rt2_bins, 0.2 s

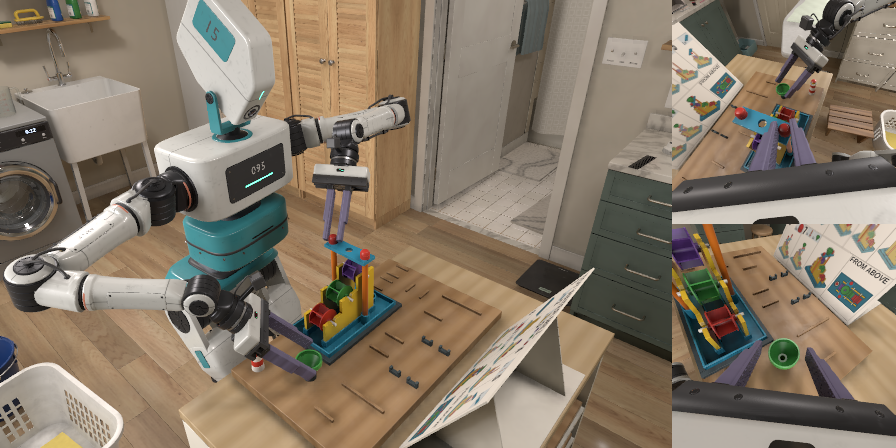R 486 -248 83, 52 48 -71, 68 -74 0, 78. L 401 -30 236, 28 -65 -71, -92 -39 0, 21. Camera 987 -792 832, -52 69 -51, 81 59 -3

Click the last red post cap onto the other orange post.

0 130 129 123 128 128 128 99 128 128 129 128 128 128 188
